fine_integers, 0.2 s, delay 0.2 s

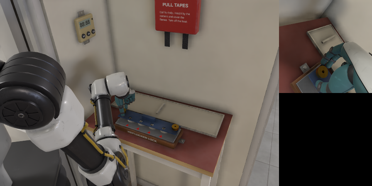R 479 -316 933, 0 -1 -100, 99 -16 0, 36, tips 15 21 124, 24 72 125, 6 72 125, -10 41 64, -22 39 57. Base. Camera -312 -335 1525, 84 -6 -54, -11 -99 -6
47929,-31554,93254,23918,20302,-95,3635,1476,2083,12419,2383,7217,12499,605,7220,12487,-959,4102,6372,-2166,3946,5741,0,0,0

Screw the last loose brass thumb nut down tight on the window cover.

47825,-31552,93231,13830,28252,-15,3599,1468,2099,12419,2383,7247,12497,604,7227,12483,-959,3998,6569,-2166,3947,5941,-2,2,0
